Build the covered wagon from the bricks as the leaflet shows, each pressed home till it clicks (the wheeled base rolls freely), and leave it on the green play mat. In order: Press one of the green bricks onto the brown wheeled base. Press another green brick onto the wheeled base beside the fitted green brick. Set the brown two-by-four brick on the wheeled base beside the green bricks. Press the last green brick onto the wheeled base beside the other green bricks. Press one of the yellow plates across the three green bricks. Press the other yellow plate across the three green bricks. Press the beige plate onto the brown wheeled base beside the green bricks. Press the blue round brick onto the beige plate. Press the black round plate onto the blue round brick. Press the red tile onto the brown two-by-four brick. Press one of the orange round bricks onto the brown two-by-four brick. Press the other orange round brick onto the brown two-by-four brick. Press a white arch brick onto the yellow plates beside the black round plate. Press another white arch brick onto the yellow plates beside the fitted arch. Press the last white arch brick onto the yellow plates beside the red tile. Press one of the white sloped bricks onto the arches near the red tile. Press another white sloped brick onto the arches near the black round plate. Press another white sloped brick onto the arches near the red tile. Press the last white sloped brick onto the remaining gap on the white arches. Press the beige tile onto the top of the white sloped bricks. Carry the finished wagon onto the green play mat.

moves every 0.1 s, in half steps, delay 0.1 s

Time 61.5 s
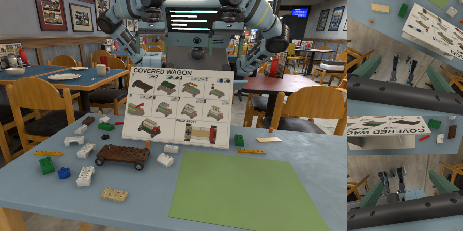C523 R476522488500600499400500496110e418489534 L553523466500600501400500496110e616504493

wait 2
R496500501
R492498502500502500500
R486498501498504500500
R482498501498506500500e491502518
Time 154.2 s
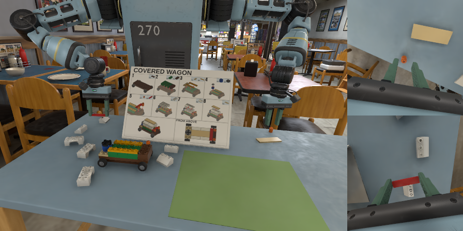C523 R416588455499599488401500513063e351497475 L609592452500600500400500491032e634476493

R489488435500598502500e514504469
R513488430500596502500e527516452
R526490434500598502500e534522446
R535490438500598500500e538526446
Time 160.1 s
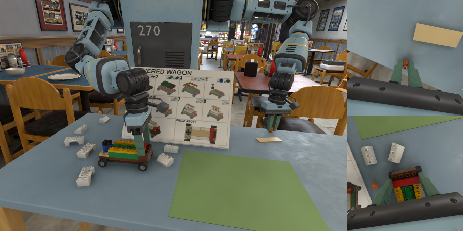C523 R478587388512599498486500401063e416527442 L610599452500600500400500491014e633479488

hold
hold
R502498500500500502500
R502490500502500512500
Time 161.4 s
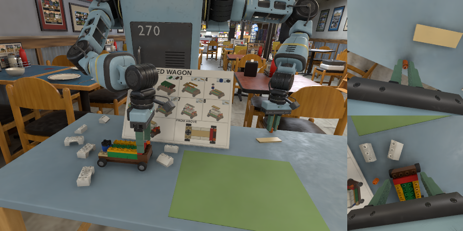C523 R478584387500600500486500401072e421524439 L610599452500600500400500491014e633479488

R500500500500500500462
hold
hold
R500502500
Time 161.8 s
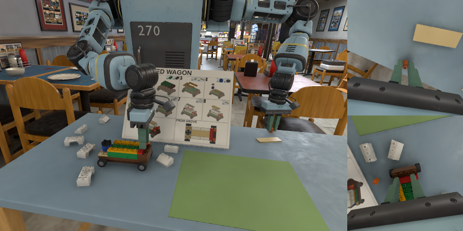C523 R478584388500600500486500401024e420524439 L610599452500600500400500491014e633479488

R500510500
R500518500
R500522500
R500520500
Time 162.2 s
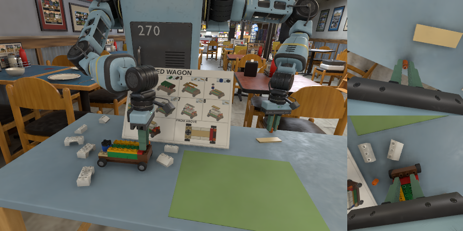C523 R478586388500600500486500401024e421524439 L610599452500600500400500491014e633479488

hold
hold
hold
hold
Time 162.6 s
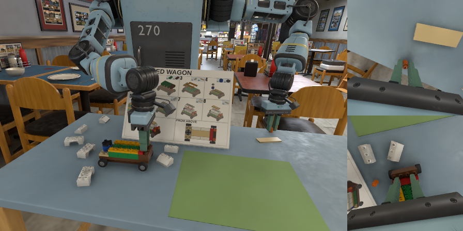C523 R479586387501600500486500401024e422524439 L610599452500600500400500491014e633479488

R496510501 L500486498
R494500501 L498472492
R496486501 L491472463500502500500
R495470505500496500508 L479480433500504500500
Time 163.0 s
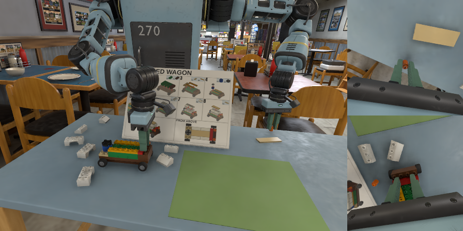C523 R478586388500600500486500401024e421524439 L610596452500600500400500490014e634478490

R480462522500476500500 L461482404500504500500
R458462545500450500500 L445480386500504500500
R437466572500428500500e397490514 L431478385500506498500
R420470591502412500500 L420478391500506498500
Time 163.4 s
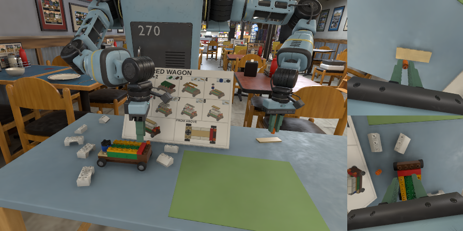C523 R472577394500600499511499401032e406522440 L600591430500600500400500494014e630483474

R410480603502404502500 L409480400500506500500
R412488601502404500500 L403482409
R420496593502412500500 L396482414498506500500
R430500581502426500500 L391482421498506500500
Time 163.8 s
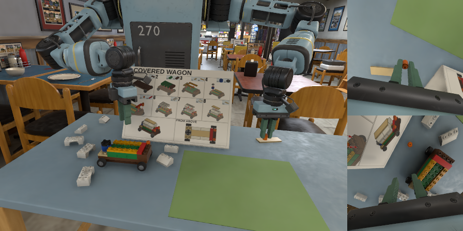C523 R454573415500600499571499430032e382518449 L580587409500600500400500498014e621488453

R447504563502444500500 L387484430500506500500e431512409
R464504544502460500500 L380488438500504500500
R482502522502478500500 L377488445500506500500
L373490454500506500500
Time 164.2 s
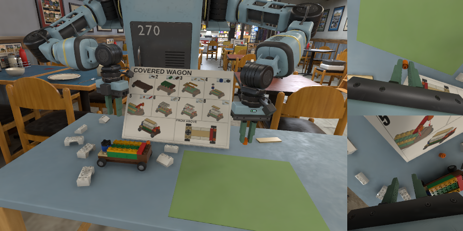C523 R444574427501600500592499461032e372515455 L555583394500600500400500502014e605491435

L370490462500506500500
L368492473
L366496483500504500500e400510448
L366496494498506500500
